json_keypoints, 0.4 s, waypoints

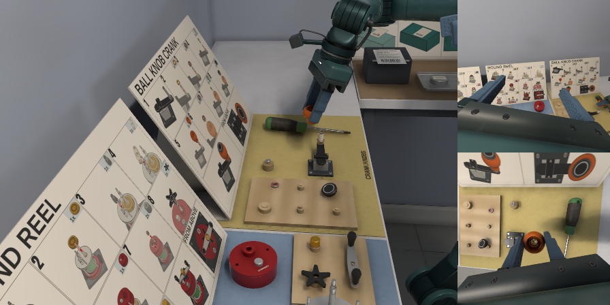R 454 -278 102, 33 -3 -94, -11 -99 -1, 41. L 498 167 409, 85 -47 -24, -52 -82 -24, 110. Camera 799 538 546, -16 -84 -52, -97 22 -5
{"right": {"points": [414.5, -275.2, 214.9, 457.7, -248.1, 102.1, 451.0, -308.6, 101.4]}, "left": {"points": [396.0, 223.3, 438.3, 463.6, 113.4, 393.9, 531.7, 219.7, 424.6]}}

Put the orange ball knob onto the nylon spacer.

{"right": {"points": [375.3, -256.6, 207.7, 416.7, -230.9, 94.5, 411.9, -286.8, 94.0]}, "left": {"points": [396.0, 223.3, 438.2, 463.7, 113.5, 393.8, 531.7, 219.9, 424.6]}}
